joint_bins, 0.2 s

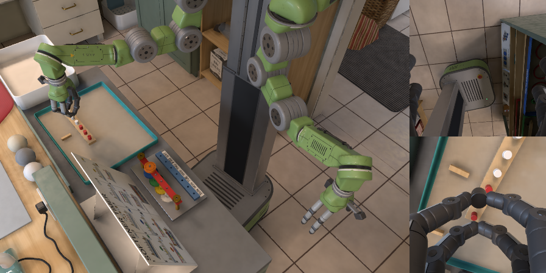R joints 20 5 75 27 129 135 -90, 544 -363 136, 1 -1 -100, -94 -34 0, 11, tips 18 -12 146, 18 15 146, -18 5 145, -18 -5 145. L joints 65 -22 82 54 117 151 -145, 245 555 125, 0 0 -100, 96 -29 0, 126, tips 18 74 147, 18 -74 147, -18 -74 147, -18 74 147. Torso joints 789. Base. Camera 905 618 1135, -48 -42 -77, -68 73 2

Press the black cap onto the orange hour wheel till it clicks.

106 101 150 141 118 142 140 0 128 128 128 128 128 128 128 128 128 128 128 128 128 128 128 128 128 128 128 255 128 128 128 128 128 128 128 128 128 128 128 128 128 128 128 128
